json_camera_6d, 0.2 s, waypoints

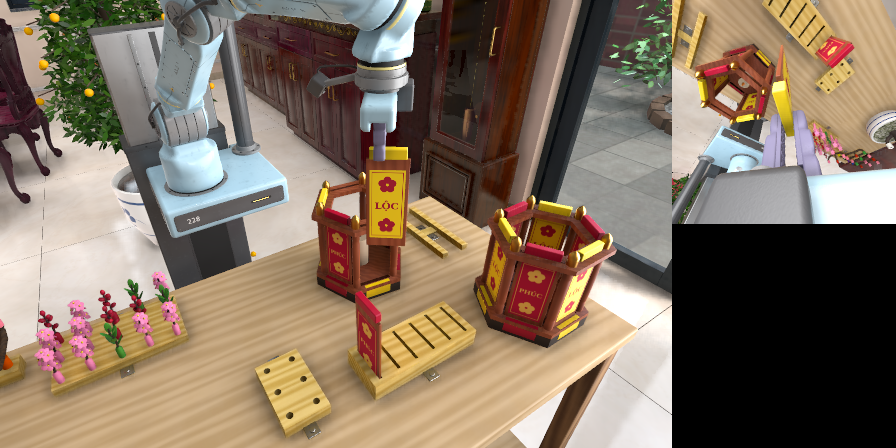R 64 -111 590, 4 82 57, -14 57 -81, 10. Camera 615, -4 -82 -57
{"arm": {"position": [0.064, -0.111, 0.590], "rotation": [0.990, 0.045, -0.137, -0.138, 0.569, -0.811], "gripper": 0.010}}

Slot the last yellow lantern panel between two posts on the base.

{"arm": {"position": [0.058, -0.161, 0.611], "rotation": [0.988, -0.119, 0.096, 0.147, 0.563, -0.813], "gripper": 0.000}}
